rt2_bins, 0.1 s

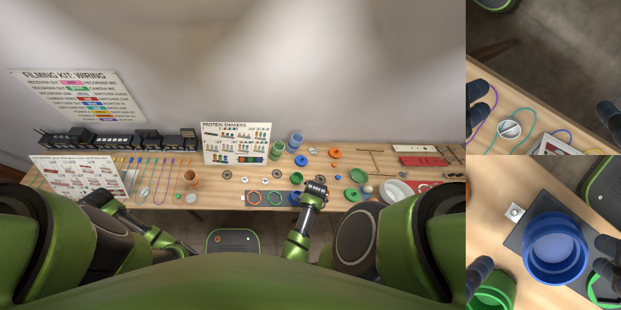R 343 -397 90, -1 1 -100, -67 75 1, 89, tips 0 -54 145, 12 53 146, -12 52 147. L 192 520 200, 0 0 -100, -48 88 0, 95, tips 0 57 145, 12 -56 146, -12 -56 146. Base. Camera 98 1 955, 51 0 -86, 0 -100 0

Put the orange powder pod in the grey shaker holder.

0 124 111 128 128 128 117 62 128 128 128 128 128 128 128 128 128 128 128 128 128 128 128 62 128 128 128 128 128 128 128 128 128 128 128 128
